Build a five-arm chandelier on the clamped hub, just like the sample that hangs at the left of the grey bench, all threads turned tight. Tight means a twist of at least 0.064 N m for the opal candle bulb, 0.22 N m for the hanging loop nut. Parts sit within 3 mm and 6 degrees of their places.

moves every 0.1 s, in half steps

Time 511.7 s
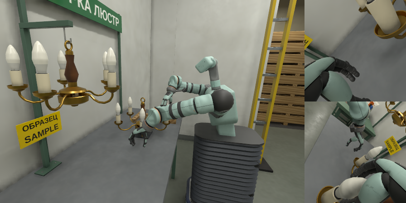C514 R526574490500600500429500429044t512511604i520567606m506568605e552545579 L484606428500600500596500473045t512490604i520432605m506432605e570536394

R502486502
R502472502t500499500i500501500m500501500
R502452502
R502434504500502500500
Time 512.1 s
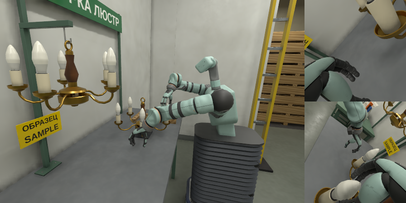C514 R526569490500600500429500429045t512511604i520568606m506568605e553542578 L484606428500600500596500473045t512490604i520432605m506432605e570536394

R494436515500506500500
R479452530500510500500
R464478556500512500500
R456502577500516500500
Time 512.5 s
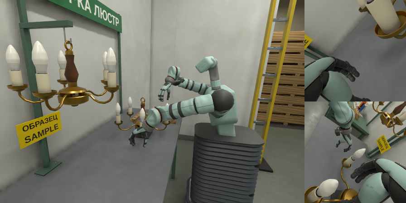C514 R521559496500600500425500434045t512511604i520568606m506569605e555536582 L484606428500600501596500473045t512490604i520432605m506432605e570536394

R453516589500518500500
R457524593500518500500
R462528595500518500500
R466528594500516500500
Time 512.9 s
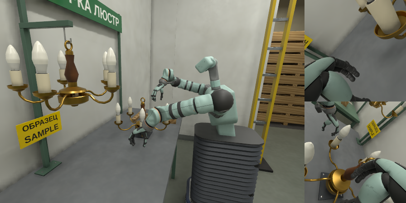C514 R511565516500600499416500445045t512511604i520568606m506569605e557541596 L484606428500600500596500473045t512490604i520432605m506432605e570536394

R468528594502516500500
R468528598502518502500e518534556
R472528597500518500500
R474528597500518500500
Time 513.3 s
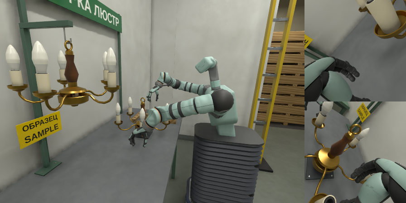C514 R503572537500600499410500456045t512511604i520568606m506569605e561548610 L484606428500600500596500473045t512490604i520432605m506432605e570536394

R474524599502518500500
R476524601502518500500
R476524599500518502500
R478524599500518500500
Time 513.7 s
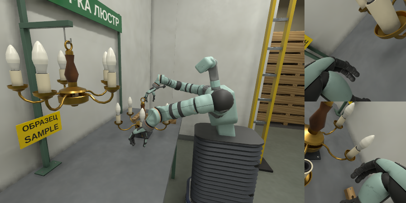C514 R497578559500600499405500469045t512511604i520568606m506569605e568553620 L484605428500600501596500473045t512490604i520432605m506432605e570536394

R478524601502518500500
R478522601502518500500
R480522601500518500500
R480522601500518502500
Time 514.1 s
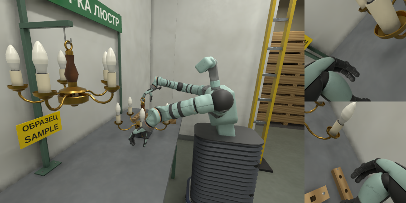C514 R492583581501600499402501482045t512511604i520568606m506569605e574557628 L484606428500600501596500473045t512490604i520432605m506432605e570536394

R481522603500518502500
R481520603500518500500
R479520603502518500500
R478522601502518502500
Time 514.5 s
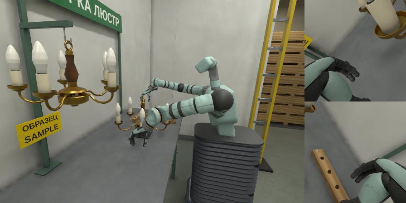C514 R487589604501600499400501496045t512511604i520568606m506569605e578560631 L484605428500600500596500473045t512490604i520432605m506432605e570536394

R482522598500516502500
R482520596500516502500
R485518584502516500500
R487514570502512500500
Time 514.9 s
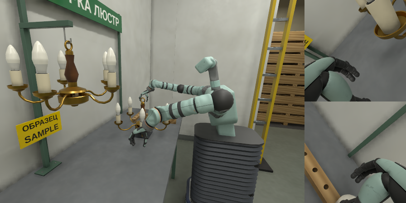C514 R482594625501600499400501508045t512511604i520568606m506569605e578562631 L484605428500600500596500473045t512490604i520432605m506432605e570536394

R491508549502508502500
R495504531502506502500
R499500514
hold
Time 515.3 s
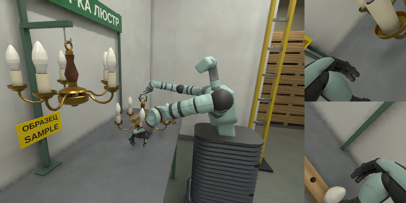C514 R481596633500600500401500512045t512511604i520568606m506569605e577563630 L484606428500600500596500473045t512490604i520432605m506432605e570536394

hold
hold
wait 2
R502496498
hold
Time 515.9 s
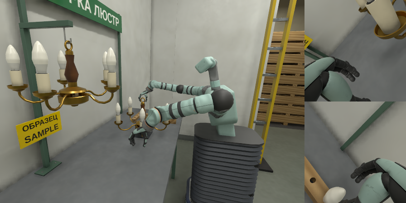C514 R480596632500600500401500512045t512511604i520568606m506569605e577563630 L484606428500600500596500473045t512490604i520432605m506432605e570536394

hold
R502512500500502500500
R504528498
R504544500
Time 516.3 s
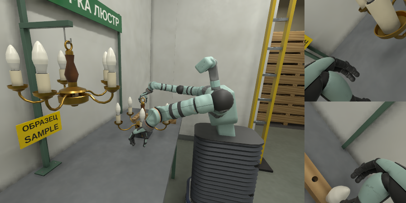C514 R480600632500600500401500513045t512511604i520568606m506569605e577564630 L484606428500600500596500473045t512490604i520432605m506432605e570536394

R504554502
R504552500
R504542500
R502522500
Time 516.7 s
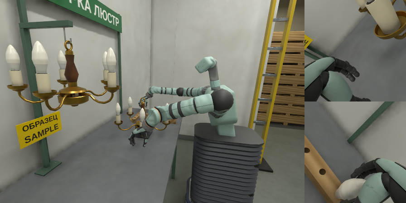C514 R481611632501600500401501513045t512511604i520568606m506569605e578570630 L484606428500600500596500473045t512490604i520432605m506432605e570536394

hold
hold
Rt501503500i500497500m500497500
Rt501505500i500492500m500492500
Ri500495500m500490500
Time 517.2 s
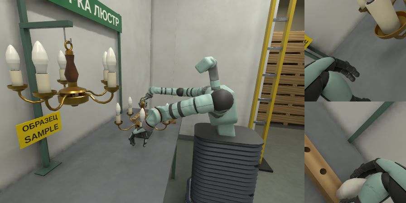C514 R480611632500600500401500513037t513513604i520564606m506564605e577570630 L484606428500600500596500473045t512490604i520432605m506432605e570536394

Rt500505500i500494500m500495500
Rt500504500i500496500m500496500
Rt500504500
Ri500498499m500498499
